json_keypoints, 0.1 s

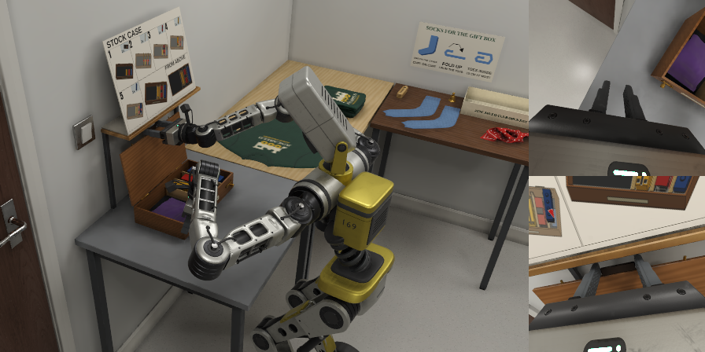R 687 106 282, 98 18 -12, 18 -98 0, 60. L 342 328 163, 26 14 -96, 46 -89 0, 25. Base. Camera -529 1288 1199, 45 -71 -55, -82 -57 6
{"right": {"points": [569.8, 84.6, 296.0, 679.9, 145.2, 281.8, 694.1, 66.5, 281.7]}, "left": {"points": [310.3, 311.4, 278.0, 352.2, 307.7, 163.3, 331.4, 347.9, 163.4]}, "base": [0.0, 0.0, 0.000]}

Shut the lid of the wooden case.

{"right": {"points": [543.9, 80.5, 297.8, 654.4, 138.6, 283.0, 667.7, 65.0, 282.6]}, "left": {"points": [310.3, 311.3, 278.0, 352.1, 307.6, 163.4, 331.3, 347.9, 163.4]}, "base": [-0.1, 0.0, 0.000]}
